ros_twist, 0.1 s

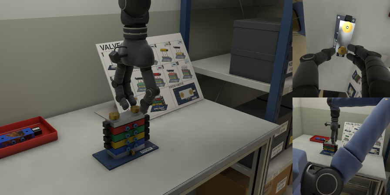R 627 -177 143, 0 0 -100, 100 -5 0, 33, tips 0 -29 177, 15 27 178, -15 28 178. Base. Camera 152 331 427, 61 -71 -36, -76 -65 0

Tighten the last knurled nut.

twist: {linear: {x: -0.013, y: 0.001, z: 0.080}, angular: {x: 0.00, y: 0.00, z: 0.00}}
gripper: {position: 0.055}
thumb: {thumb_x: 0.000, thumb_y: -0.060, thumb_z: 0.000}
index: {index_x: 0.000, index_y: 0.070, index_z: 0.000}
middle: {middle_x: 0.000, middle_y: 0.070, middle_z: 0.000}
cmd_vel: {linear: {x: 0.000, y: 0.000}, angular: {z: 0.00}}
